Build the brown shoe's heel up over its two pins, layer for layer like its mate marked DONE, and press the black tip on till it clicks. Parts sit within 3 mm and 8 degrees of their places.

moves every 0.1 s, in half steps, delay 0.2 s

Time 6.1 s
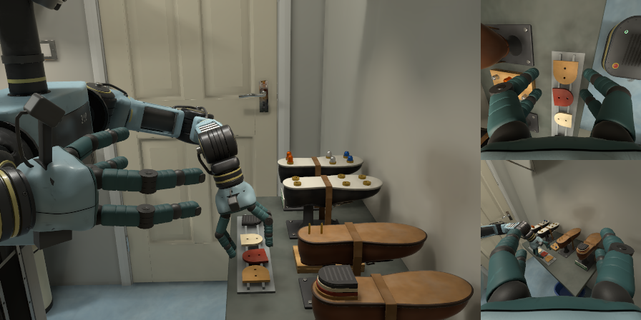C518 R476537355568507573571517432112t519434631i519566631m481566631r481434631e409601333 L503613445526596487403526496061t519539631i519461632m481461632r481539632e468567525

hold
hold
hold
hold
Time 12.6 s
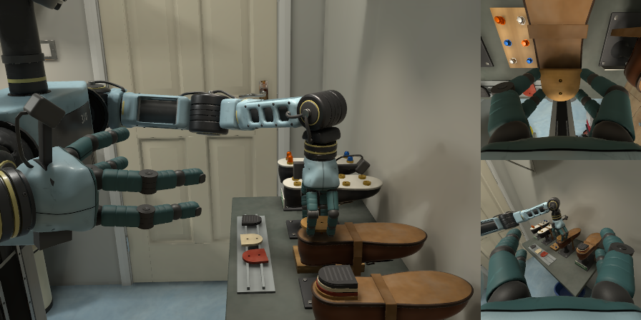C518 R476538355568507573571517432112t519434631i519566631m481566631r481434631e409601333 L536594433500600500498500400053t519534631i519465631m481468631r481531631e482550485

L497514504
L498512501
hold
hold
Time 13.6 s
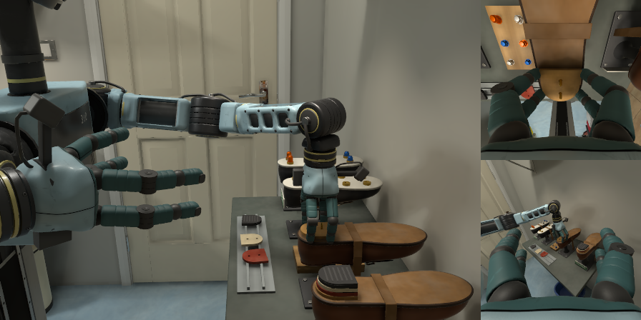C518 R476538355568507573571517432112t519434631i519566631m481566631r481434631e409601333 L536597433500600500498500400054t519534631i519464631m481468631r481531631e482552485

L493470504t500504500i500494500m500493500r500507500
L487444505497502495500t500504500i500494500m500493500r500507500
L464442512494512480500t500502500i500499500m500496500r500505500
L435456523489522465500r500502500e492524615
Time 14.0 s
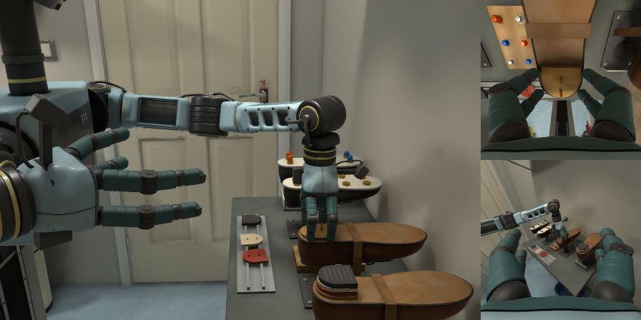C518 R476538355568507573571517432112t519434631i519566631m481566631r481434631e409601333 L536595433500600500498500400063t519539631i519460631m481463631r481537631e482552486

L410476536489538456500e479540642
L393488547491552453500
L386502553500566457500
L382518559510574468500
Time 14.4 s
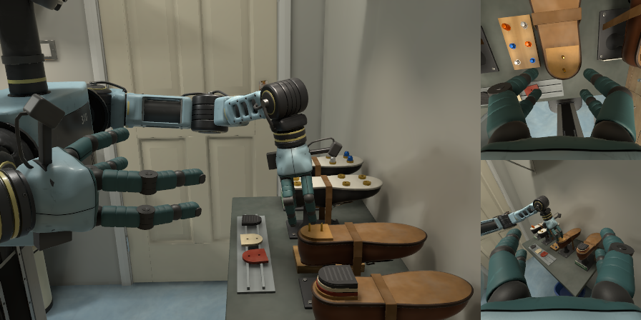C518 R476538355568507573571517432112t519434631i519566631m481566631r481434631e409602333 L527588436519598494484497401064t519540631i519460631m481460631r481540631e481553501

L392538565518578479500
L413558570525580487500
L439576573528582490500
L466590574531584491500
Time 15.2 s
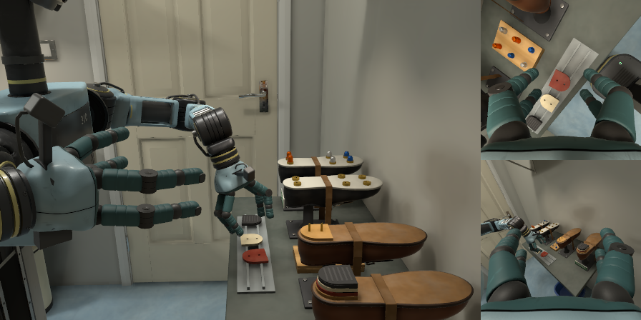C518 R476537355568507573571517432112t519434631i519566631m481566631r481434631e409602332 L504606457533594487415523452064t519540631i519460631m481460631r481540631e463560535

L508558525520534517500
L506536512515516515500
L503518505
hold
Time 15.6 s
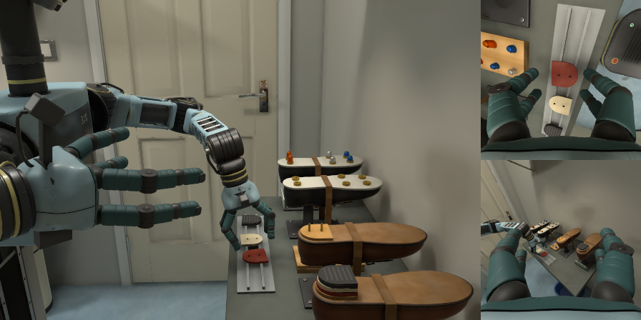C518 R476537355568507573571517432112t519434631i519566631m481566631r481434631e409602332 L505618464523597492404522484064t519540631i519460631m481460631r481540631e460562538

hold
L498498501500500500500
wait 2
L504516498504500516500
L508532498507500530500
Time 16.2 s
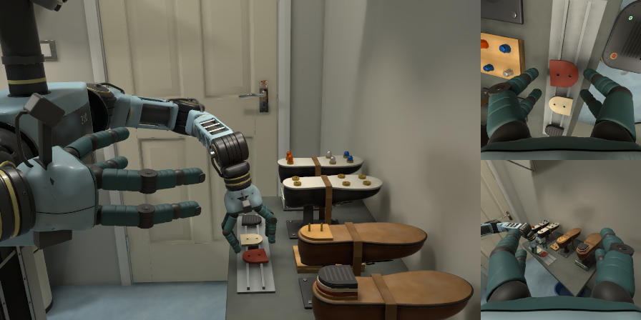C518 R476537355568507573571517432112t519434631i519566631m481566631r481434631e409602332 L505620464521598495403520486064t519540631i519460631m481460631r481540631e461562536

L511544499510500536500
L509544500509500529500
L503536501505500518500
L499526503
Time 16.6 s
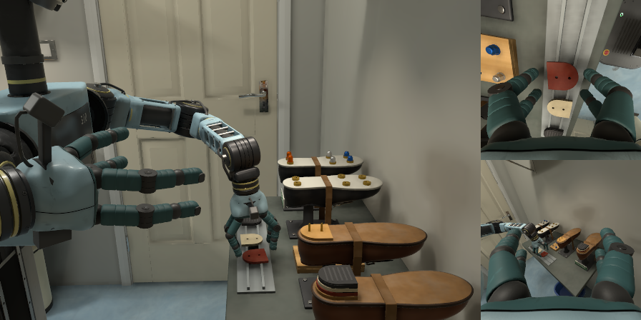C518 R476537355568507573571517432112t519434631i519566631m481566631r481434631e409602332 L506624464508600498401508486064t519540631i519460631m481460631r481540631e465564532

L496514502
L498506501500500500500
L498502501
Lt500494500i500506500m500506500r500494500
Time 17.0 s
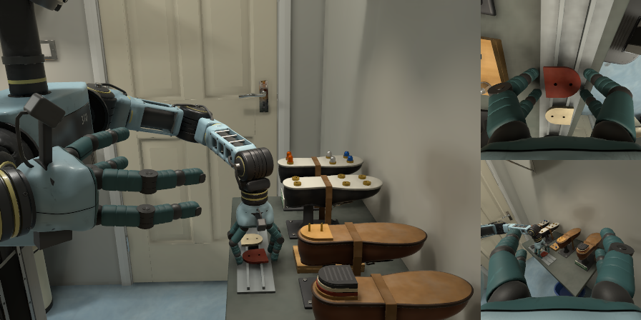C518 R476537355568507573571517432112t519434631i519566631m481566631r481434631e409602332 L507629464500600500401500486064t519540631i519460631m481460631r481540631e466565529

Lt500488500i500512500m500512500r500488500
Lt500488500i500512500m500512500r500488500
Lt500499500i500502500m500502500r500498500
Lt500497500i500507499m500508499r500493499
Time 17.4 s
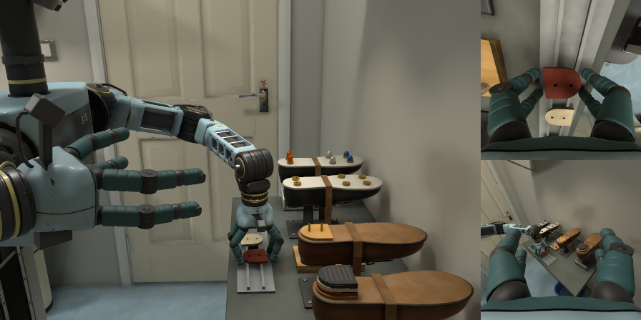C518 R476538355568507573571517432112t519434631i519566631m481566631r481434631e409602332 L507629464500600500401500486054t519535631i519464631m481465631r481535631e466566529

Lt500490498i500517496m500518496r500483496
Lt500483496i500525493m500525493r500475493
Lr500475493
hold
Lt499486497
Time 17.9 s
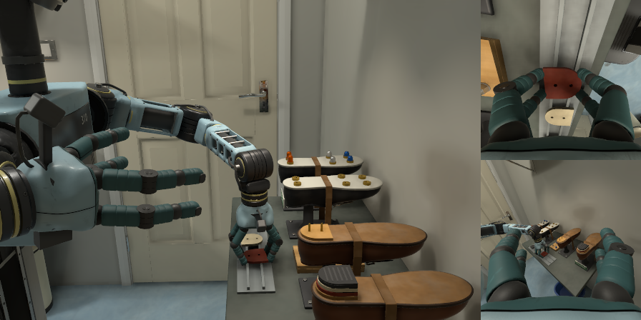C518 R476537355568507573571517432112t519434631i519566631m481566631r481434631e409602332 L507629464500600500401500486044t519530630i519469631m481469631r481531631e466566529

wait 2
L496474502497500495500
L492446502494500485500
L486414498487500466500
L480396492480502449500
L483380480480504449500
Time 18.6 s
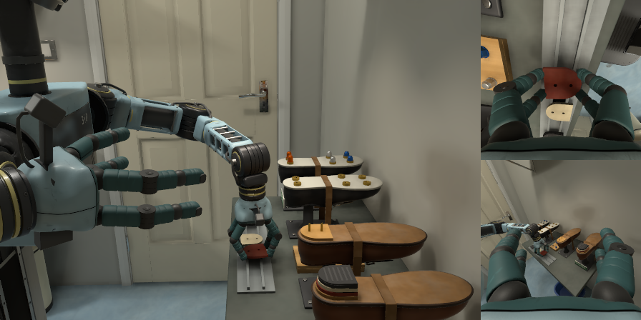C518 R476538355568507573571517432112t519434631i519566631m481566631r481434631e409602332 L506625464505600498401504486044t519530630i519469631m481469631r481531631e466564530

L488374464486504460500
L503372442492506477500
L517382425499508489500
L546400415502510495500
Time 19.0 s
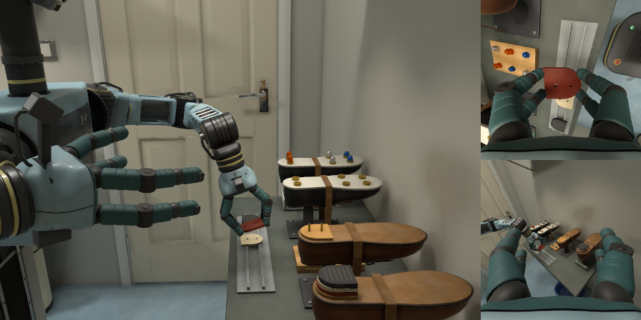C518 R476537355568507573571517432112t519434631i519566631m481566631r481434631e409602332 L504605460531595488405529486044t519530630i519469631m481469631r481531631e461559538

L571420411504510498500
L595444414505510506500
L610466420508510516500
L612490433514510531500
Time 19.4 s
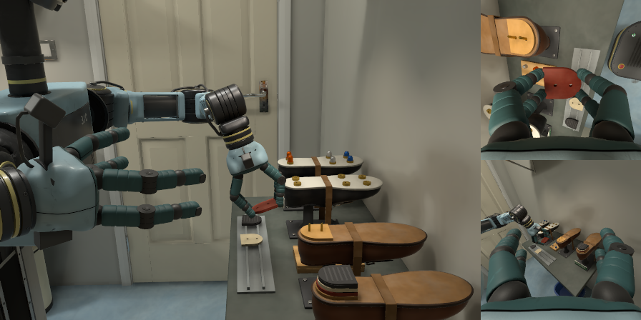C518 R476538355568507573571517432112t519434631i519566631m481566631r481434631e409602332 L513589446533594488406532491044t519530630i519469631m481469631r481531631e471553527

L604510444519508544500
L582522459519506544500
L559526474515504537500
L533522490
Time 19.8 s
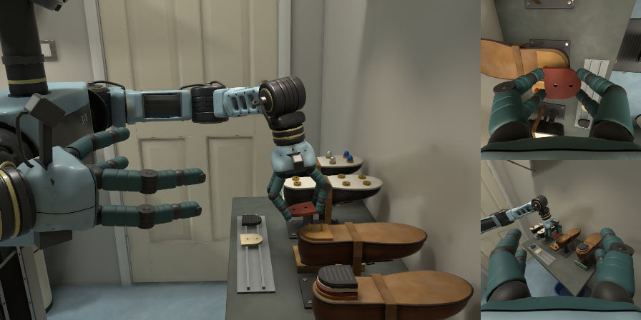C518 R476538355568507573571517432112t519434631i519566631m481566631r481434631e409602332 L531588435513599495401513498044t519530630i519469631m481469631r481531631e480548504

L513516500505502509500
hold
L500504504
hold
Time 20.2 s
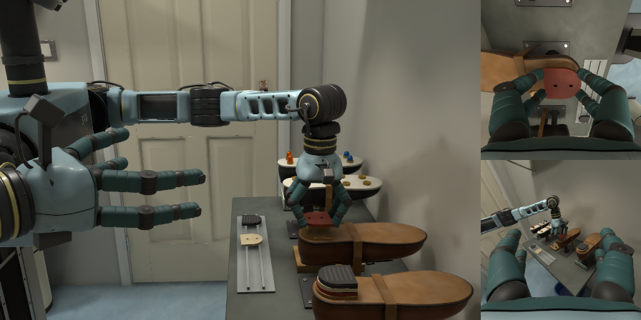C518 R476538355568507573571517432112t519434631i519566631m481566631r481434631e409602332 L536591432500600500400500500044t519530630i519469631m481469631r481531631e482546486

hold
hold
hold
hold
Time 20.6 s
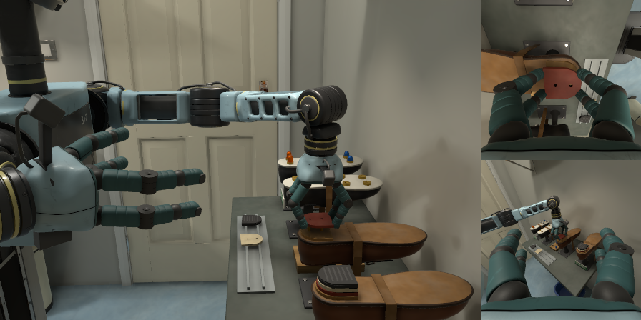C518 R476538355568507573571517432112t519434631i519566631m481566631r481434631e409602332 L536592433500600500400500501044t519530630i519469631m481469631r481531631e482546486

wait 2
L499502503
L497506504
L497510504
L496512502
L496512502
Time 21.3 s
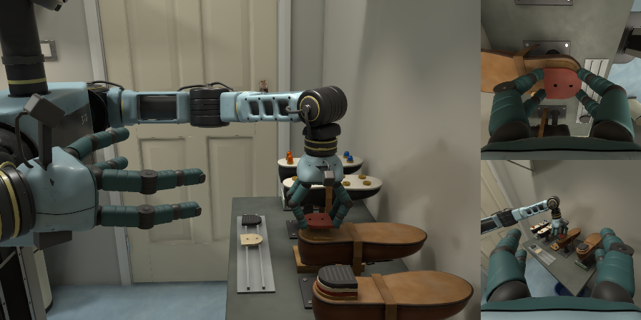C518 R476538355568507573571517432112t519434631i519566631m481566631r481434631e409602332 L537592433500600500400500500044t519530630i519469631m481469631r481531631e482546486

L496512502
L497510504
L499510503
L499512503
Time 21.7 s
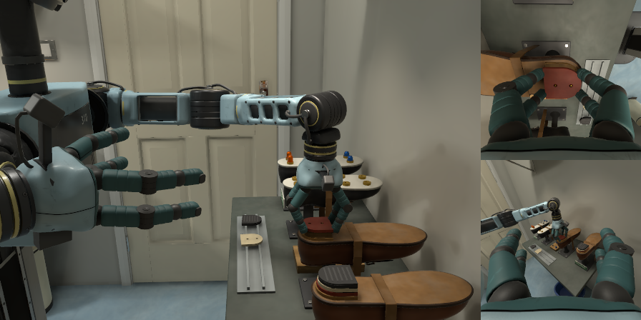C518 R476538355568507573571517432112t519434631i519566631m481566631r481434631e409602332 L536594433500600500400500501044t519530630i519469631m481469631r481531631e482547486

L498512501
hold
L496504502
hold
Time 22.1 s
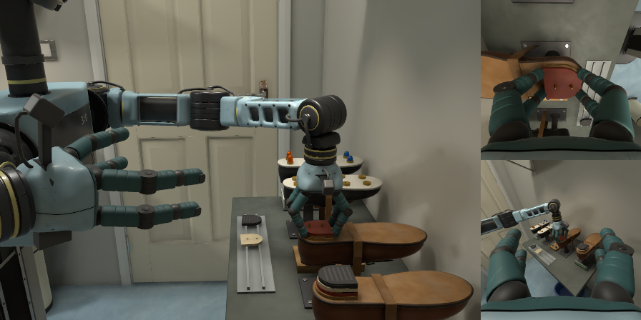C518 R476538355568507573571517432112t519434631i519566631m481566631r481434631e409602332 L536596433500600500400500500044t519530630i519469631m481469631r481531631e482548486

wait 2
L499500503t500492498i500513497m500513497r500486497
Lt500499500i500501500m500501500r500499500
Lt500502500i500498500m500498500r500502500
L496496502t500504500i500496500m500496500r500504500
L493472504499498498500t500506500i500495500m500494500r500506500
L486448507497498495500t499507500i500495500r500506500
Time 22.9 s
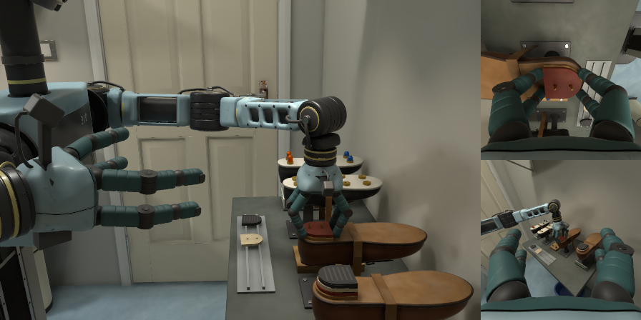C518 R476538355568507573571517432112t519434631i519566631m481566631r481434631e409602332 L536596433500600500400500500048t519532630i519467631m481467631r481533631e482548486

L463444519495498482500t499504500r500503500
L434458534491500469500
L409476550487500457500t500500501
L388490567486498456500
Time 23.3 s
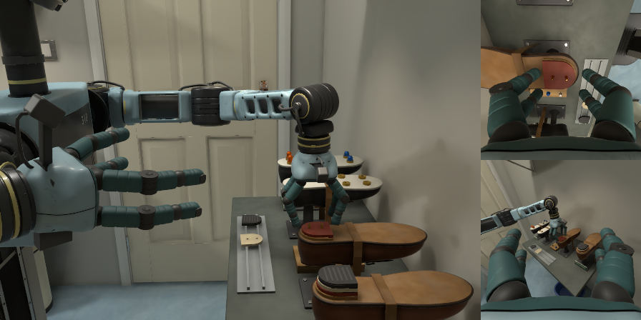C518 R476538354568507573571517432112t519434631i519566631m481566631r481434631e409602332 L534590434505600499400505499059t519538630i519463631m481462631r481538631e482546491

L375502581487498462500
L375516593491496473500
L385532600
L406552610496496497500
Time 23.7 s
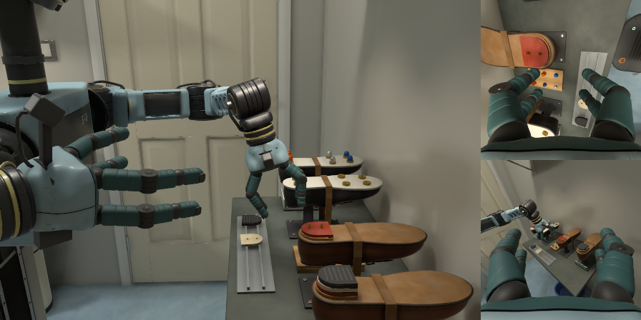C518 R476537355568507573571517432112t519434631i519566631m481566631r481434631e409602332 L517588444530595492405530497060t519538631i519462631m481462631r481538631e476549517

L430570617
L459586621499496503500
L481598618500496504500
L497604610505496509500
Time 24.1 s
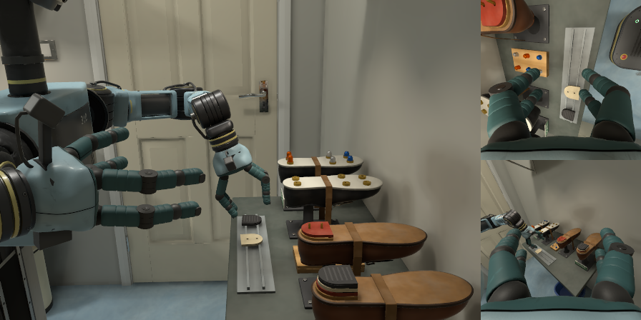C518 R476537355568507573571517432112t519434631i519566631m481566631r481434631e409602332 L503596462534593490406534495060t519538631i519462631m481462631r481538631e462553538

L503600596509496513500
L507584571513496520500
L508562545513498520500
L507536521511498517500
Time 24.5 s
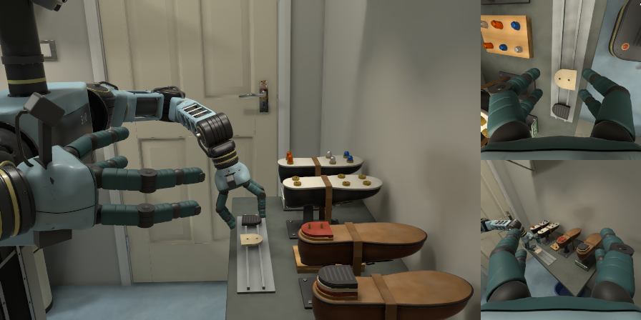C518 R476537355568507573571517432112t519434631i519566631m481566631r481434631e409602332 L502613480529595493405529493060t519538631i519462631m481462631r481538631e447556549

L502518508
hold
hold
hold
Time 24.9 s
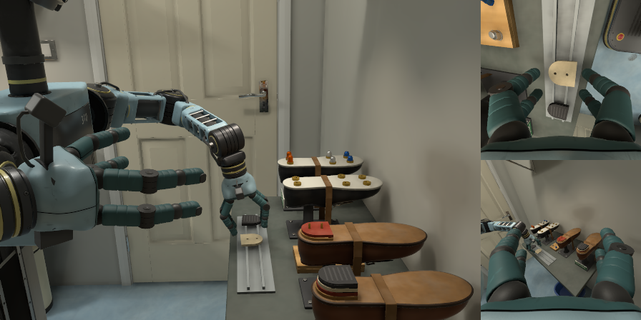C518 R476538355568507573571517432112t519434631i519566631m481566631r481434631e409602332 L503620484521598498402521494060t519538631i519462631m481462631r481538631e448558548

hold
L504516500502500517500
L509532500502500530500
L509546500503500537500
L508546498502500530500
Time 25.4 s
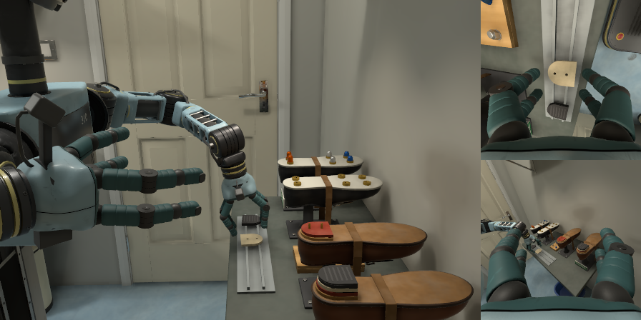C518 R476537355568507573571517432112t519434631i519566631m481566631r481434631e409602332 L503620484519598499402519494060t519538631i519462631m481462631r481538631e449558547

L503536501
L500526500500500509500
L496514502
hold
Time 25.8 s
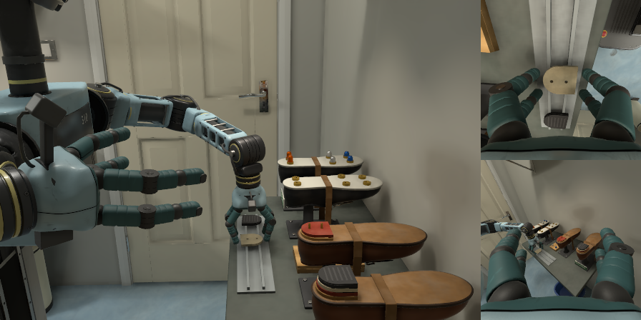C518 R476538355568507573571517432112t519434631i519566631m481566631r481434631e409602332 L504628484501600500400501494060t519538631i519462631m481462631r481538631e455561542

hold
Lt500494500i500506500m500506500r500494500
Lt500488500i500512500m500512500r500488500
Lt500488500i500512500m500512500r500488500
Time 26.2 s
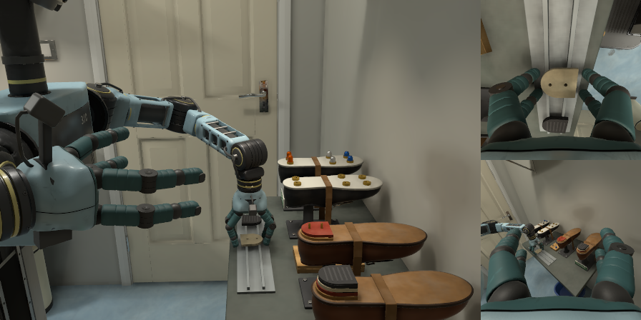C518 R476537355568507573571517432112t519434631i519566631m481566631r481434631e409602332 L504629484499600500400499494060t519538631i519462631m481462631r481538631e456562542

Lt500498500i500504500m500504500r500496500
Lt500494498i500512498m500512498r500489498
Lt500488496i500521494m500522494r500480495
Lt500484495i500525492m500525492r500476493
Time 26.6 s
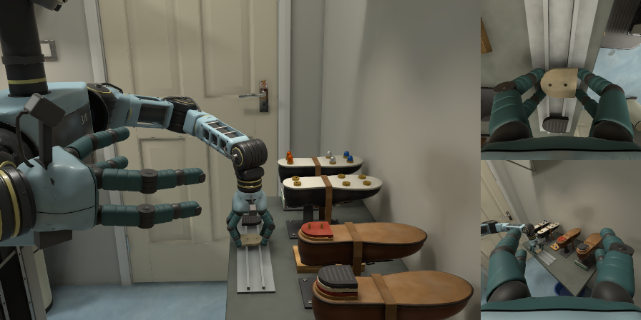C518 R476537355568507573571517432112t519434631i519566631m481566631r481434631e409602332 L504629484500600500400500494046t519530632i519468631m481468631r481531631e456562542

Li500524493
Lm500524493
hold
Lt500486497
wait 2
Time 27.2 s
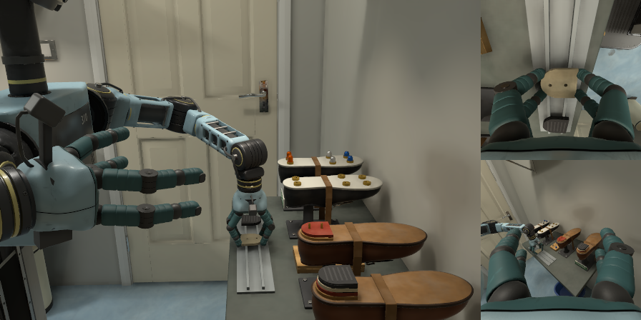C518 R476537355568507573571517432112t519434631i519566631m481566631r481434631e409602332 L504629484500600500400500494043t519529630i519470631m481470631r481530631e456562542

L496470500498500492500
L491440500494500480500
L486406494488494459500
L480392483481486447500
L482390469477462451500
L489398456473438469500
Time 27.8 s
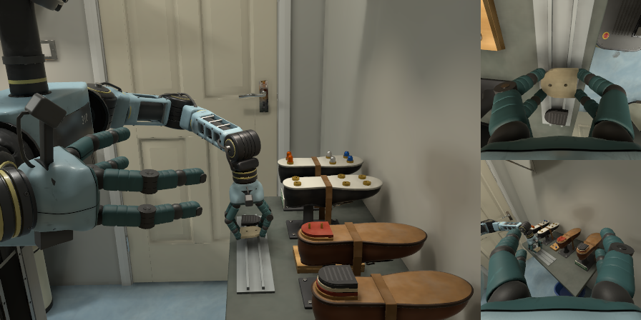C518 R476538355568507573571517432112t519434631i519566631m481566631r481434631e409602332 L503622484509600497401509493043t519529630i519470631m481470631r481530631e452559545

L496414448468418490500
L500430444465408502500
L502440443463402508500e550496467
L503446440464400510500e559494458
